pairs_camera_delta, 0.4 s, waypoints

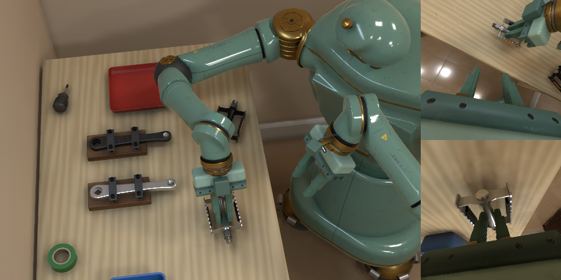R 29 170 1560, 11 90 43, 98 -17 9, 15. L 198 88 1474, -45 66 61, -37 -75 55, 42. Camera 2216, -2 -58 -81

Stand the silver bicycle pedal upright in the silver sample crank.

R: position x=-16 y=-39 z=-33 rotation rx=+0.6 ry=+15.6 rz=+22.6 grip=-15 | L: position x=+0 y=+0 z=+0
